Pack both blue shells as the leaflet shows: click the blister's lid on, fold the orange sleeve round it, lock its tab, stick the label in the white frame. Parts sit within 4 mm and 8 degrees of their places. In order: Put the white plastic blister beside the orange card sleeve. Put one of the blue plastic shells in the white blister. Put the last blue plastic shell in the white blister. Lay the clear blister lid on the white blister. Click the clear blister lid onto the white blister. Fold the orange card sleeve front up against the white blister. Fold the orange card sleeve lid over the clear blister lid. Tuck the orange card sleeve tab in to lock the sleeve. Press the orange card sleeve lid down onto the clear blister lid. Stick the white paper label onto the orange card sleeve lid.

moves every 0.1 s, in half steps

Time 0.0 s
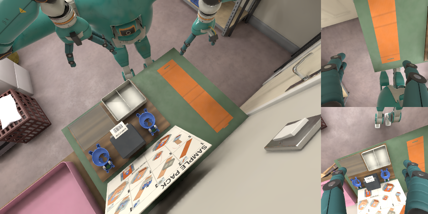C572 R439610332500600500592500538126t500425646i512574647m488574647e374587327 L539639362500600501408500461126t500575645i512426647m488426647e579613416

hold
R500492500 L500492500
R500476502498500500500e499478506 L500476502498500500500e498480502
R499458504e498462508 L500458502e495464503
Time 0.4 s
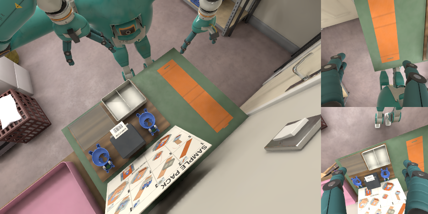C572 R439606332500600499592501538126t500425646i512574647m488574647e374585328 L539635363500600500408500461126t500575645i512426647m488426647e579611416

R499448504e500454508 L500448502e493454503
R500452500500500500500e500456508 L500452500e493454503
R500462498e498462508 L500462498e493460505
R501480496502500500500e494468507 L500480498e494468507
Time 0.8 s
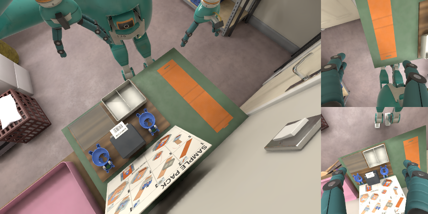C572 R439597332500600499592500538126t500425646i512574647m488574647e374575330 L539625363500600500408500461126t500575645i512426647m488426647e578601417

R501498496 L500500498502500500500e497486505
R502506498
hold
R500498500
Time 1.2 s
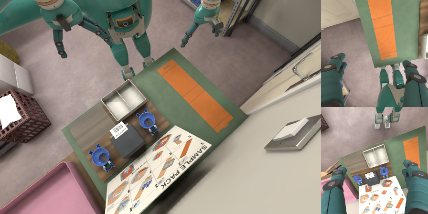C572 R439598331500600500592500538126t500425646i512574647m488574647e373573330 L539626362500600501408500461126t500575645i512426647m488426647e577600418

hold
B501499502
B506495513
B513489530
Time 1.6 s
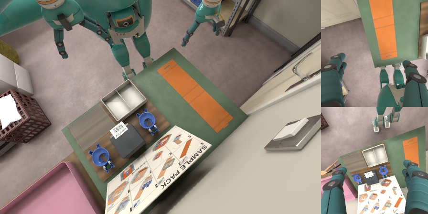C572 R441597330500600500591500541126t500425646i512574647m488574647e374573328 L540626364500600500409500459126t500575645i512426647m488426647e577600419

B521483546
B527479557
B529478562
B528479561
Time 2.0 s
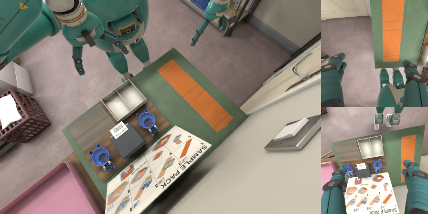C572 R457597317500600500583500556126t500425646i512574647m488574647e390573306 L549626367500600500417500444126t500575645i512426647m488426647e576600428

B524482553
B517486539
B509492522
hold
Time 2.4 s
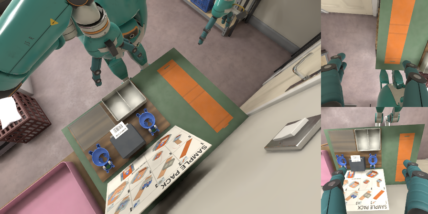C572 R468597311500600500577500564126t500425646i512574647m488574647e405573291 L554626370499600501424500436126t500575645i512426647m488426647e574600435

hold
hold
hold
hold
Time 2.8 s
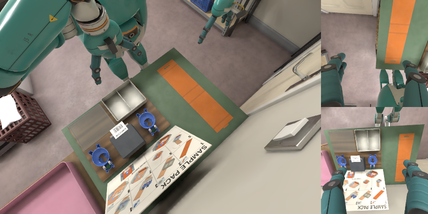C572 R468597312500600500577500564126t500425646i512574647m488574647e405573291 L554626371499600500423500436126t500575645i512426647m488426647e574600435

hold
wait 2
Rt500495498i500505498m500505498
Rt500486491i500515492m500515492
Rt500478485i500523486m500523486
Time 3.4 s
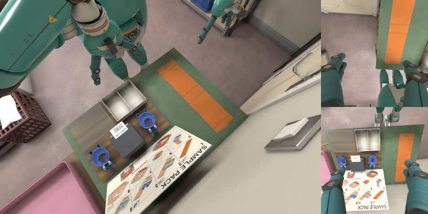C572 R467597312500600500577500564126t500422645i512576646m488576646e405573291 L554626371499600500423500436126t500575645i512426647m488426647e574600435

Rt500478482i500523484m500523484
Ri500516488m500516488
Rt500493493
hold
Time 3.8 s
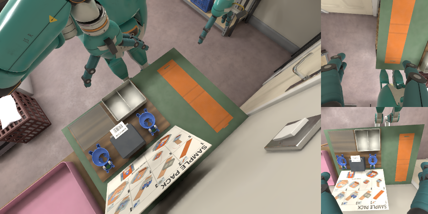C572 R467597312500600500577500564126t500399626i512601629m488601629e405573291 L554626371499600500423500436126t500575645i512426647m488426647e574600435

hold
R532508485494512482500t500504503i500497502m500497502e487488505 L503512503500476500500e499480520
R565514467485524466500t500506505i500495504m500495504e475478511 L509524506500452500500e497462538
R578508456483528457500t500503503i500497502m500497502e478486507 L510528510500442500500e497460542
